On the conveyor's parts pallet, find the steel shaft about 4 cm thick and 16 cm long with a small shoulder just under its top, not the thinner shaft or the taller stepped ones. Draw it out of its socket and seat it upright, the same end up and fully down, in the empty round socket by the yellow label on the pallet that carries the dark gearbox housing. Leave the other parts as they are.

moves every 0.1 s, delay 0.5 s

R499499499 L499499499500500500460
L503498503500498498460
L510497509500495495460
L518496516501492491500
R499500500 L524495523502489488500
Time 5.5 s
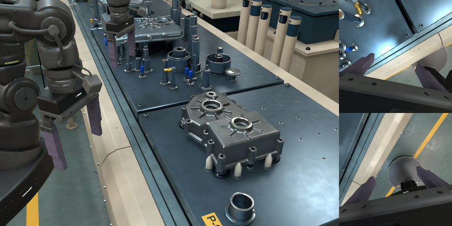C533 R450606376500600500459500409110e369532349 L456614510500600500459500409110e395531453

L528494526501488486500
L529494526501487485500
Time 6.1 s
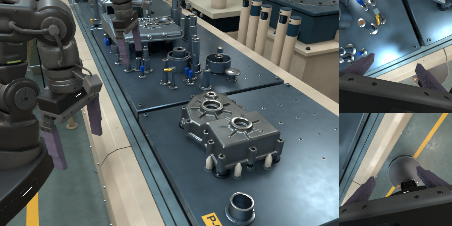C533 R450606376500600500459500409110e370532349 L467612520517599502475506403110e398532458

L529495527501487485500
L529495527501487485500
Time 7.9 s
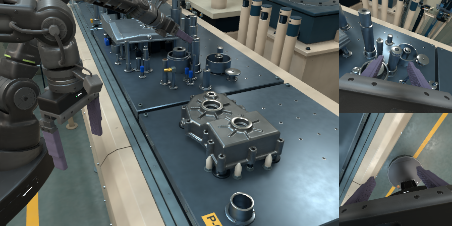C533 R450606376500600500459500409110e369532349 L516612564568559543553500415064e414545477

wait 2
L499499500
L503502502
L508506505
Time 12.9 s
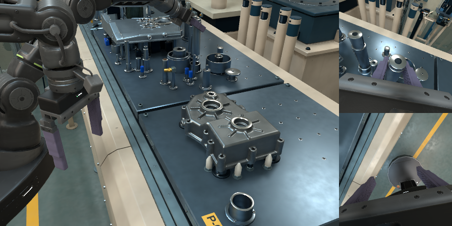C533 R450606376500600500459500409110e369532348 L532600574568560542553500415037e428558482

hold
hold
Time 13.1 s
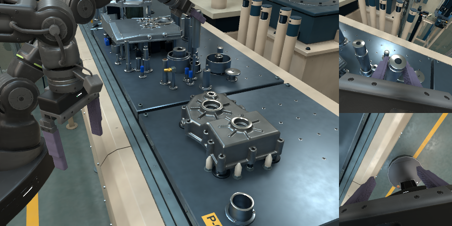C533 R450606376500600500459500409110e369532348 L532592574568560543553500415037e428558482

hold
L498495492500501500500
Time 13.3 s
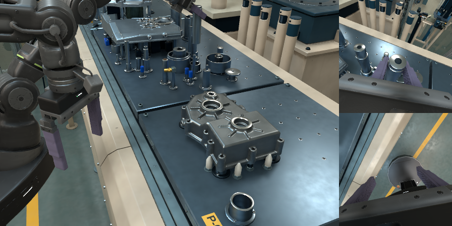C533 R450606376500600500459500409110e369532348 L532591574568559543553500415037e428558482

L498495484500502500500
L499494473500503500500
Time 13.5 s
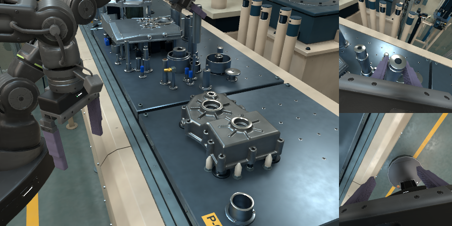C533 R450606376500600500459500409110e369532348 L532591575568559543553500415037e428558482

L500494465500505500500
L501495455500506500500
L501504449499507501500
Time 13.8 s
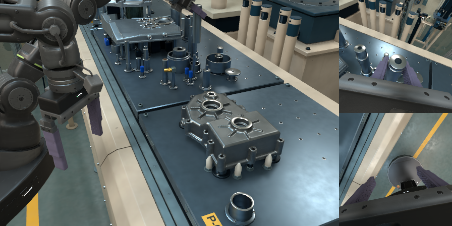C533 R450606376500600500459500409110e369532348 L532591574569559542553500415037e428557482

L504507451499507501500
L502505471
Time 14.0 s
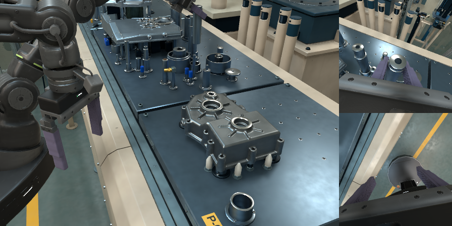C533 R450606376500600500459500409110e369532348 L532591570569559542552500414037e426553479

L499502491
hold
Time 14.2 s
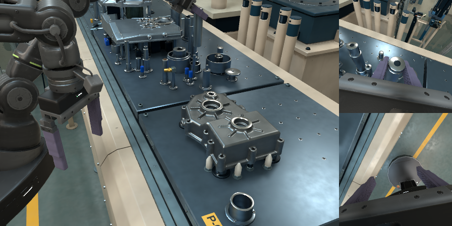C533 R450606376500600500459500409110e369532348 L533588562571558539548500412026e422548475

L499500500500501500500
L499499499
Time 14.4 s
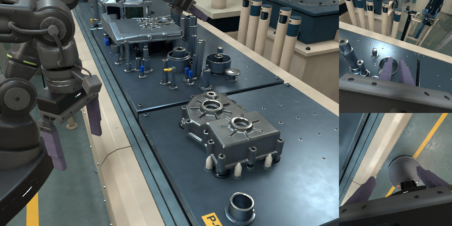C533 R450606376500600500459500409110e370532349 L534589550573558535543500410008e418543471

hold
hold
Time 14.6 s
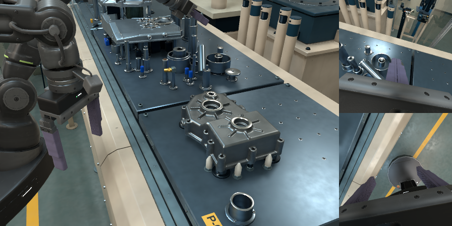C533 R450606376500600500459500409110e370532349 L534590546574559534542500409000e417543471

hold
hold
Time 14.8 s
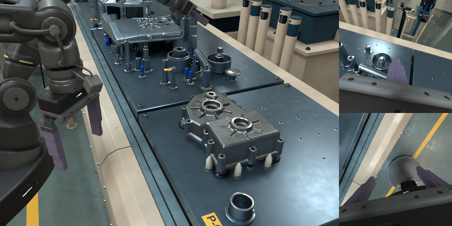C533 R450606376500600500459500409110e370532349 L534591546574559533541500409000e417543471

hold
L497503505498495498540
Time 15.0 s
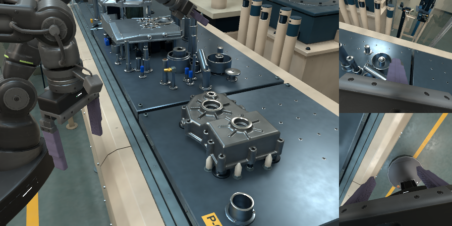C533 R450606376500600500459500409110e370532349 L534591546574559533541500409000e417543471

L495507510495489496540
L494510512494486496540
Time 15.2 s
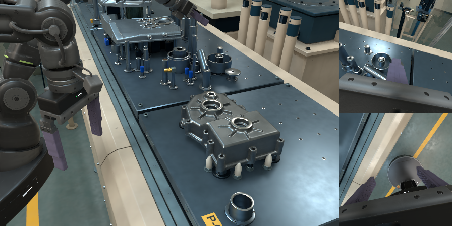C533 R450606376500600500459500409110e370532349 L534591546574559533541500409000e417543471

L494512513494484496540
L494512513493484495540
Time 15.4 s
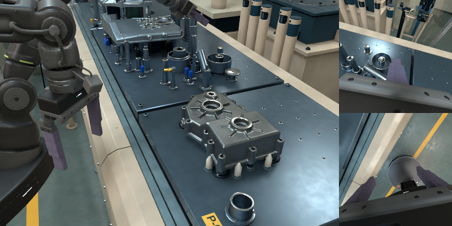C533 R450606376500600500459500409110e370532349 L534591546574559533541500409000e417543471

L494512513493484495535
L493514514493484495500
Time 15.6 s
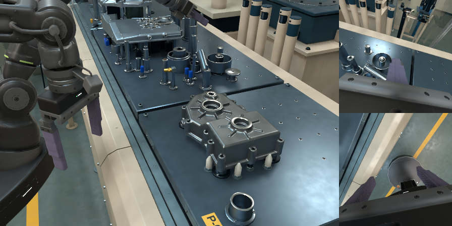C533 R450606376500600500459500409110e370532349 L534592548573558536546497411000e418543471

L494514513493484495500
L494515512493483496500
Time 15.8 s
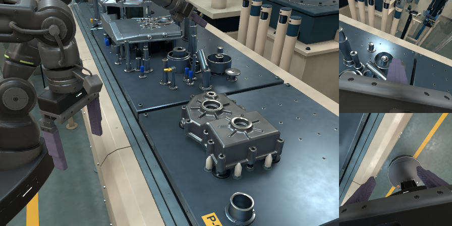C533 R450606376500600500459500409110e370532349 L533595550570558541555491417005e419543470

L495515511494483496500
L496515510494484495500
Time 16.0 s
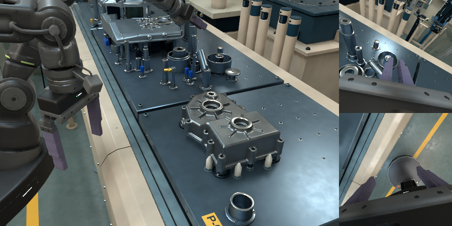C533 R450606376500600500459500409110e370532349 L531599554566558548567483428028e421544469

L496515509493484495500
L496516508493483495500
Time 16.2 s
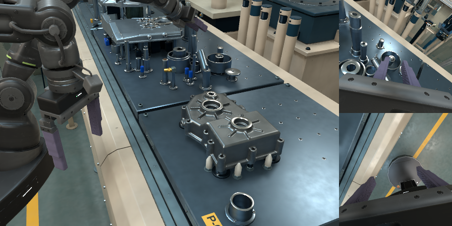C533 R450606376500600500459500409110e370532349 L530602558562558552574477437045e424545469

L498516506494484495500
L498518505494484495500
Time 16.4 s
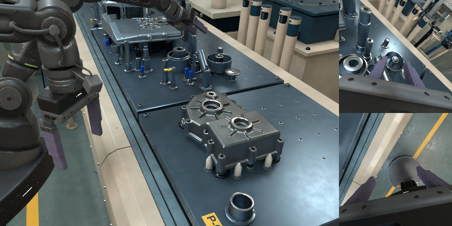C533 R450606376500600500459500409110e369532349 L530605560558559556580473446045e428547467

L498518504494484495500
L499519504495487496500
